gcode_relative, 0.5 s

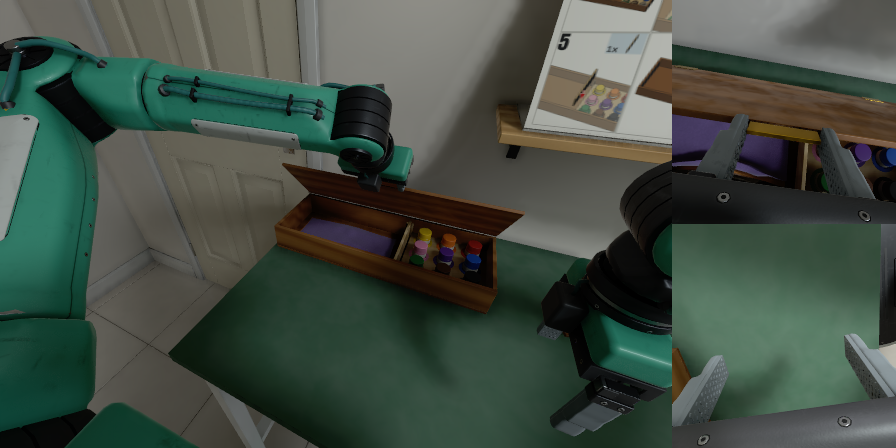R 368 -143 149, 1 0 -100, -100 5 -1, 100. L 613 125 217, 71 -4 -70, -5 -100 0, 60. Base. Head 22 36. Camera 135 33 462, 75 30 -59, 37 -93 0

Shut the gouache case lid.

T2 G91 G1 X-31.7 Y1.5 Z-36.5 A0.0 B-2.5 C-0.2 S56.9
